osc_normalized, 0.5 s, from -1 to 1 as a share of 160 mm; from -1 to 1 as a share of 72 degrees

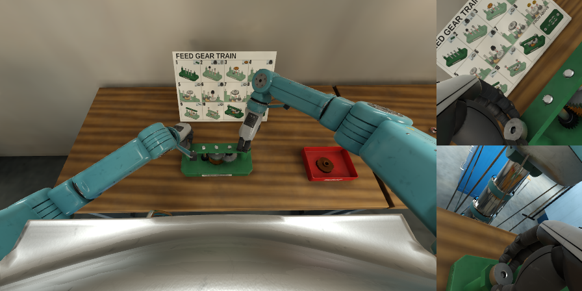R 412 -108 139, 0 0 -100, -85 53 0, 26, tips 14 26 124, 24 67 125, 7 66 125. L 412 110 137, 0 1 -100, -98 19 0, 26, tips 15 -25 124, 24 -66 125, 6 -67 125. Base. Camera 86 -1 697, 50 -1 -87, -1 -100 0

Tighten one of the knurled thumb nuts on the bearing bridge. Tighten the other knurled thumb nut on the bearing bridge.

[0.000, -0.001, -0.008, -0.005, 0.002, -0.801, 0.77, -0.001, 0.012, 0.000, 0.000, -0.010, -0.002, -0.006, -0.013, 0.000, -0.004, 0.003, -0.003, 0.003, 0.000, -0.744, 0.77, 0.001, -0.013, -0.002, 0.000, 0.000, 0.000, -0.001, 0.013, -0.001, 0.000, 0.000, 0.000]
